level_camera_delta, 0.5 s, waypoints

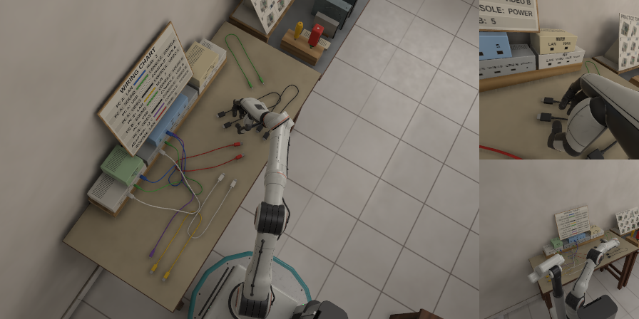R 90 1942 850, -44 89 -9, -24 -2 97, 16, tips 24 41 155, 25 93 157, 9 62 105, -14 57 94, -30 55 85. Base. Camera 1973, 5 94 33, 100 -6 0

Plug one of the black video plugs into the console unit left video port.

R474533496505489501499t500500500i500500500m500500500r500500499l500500500 B500500500
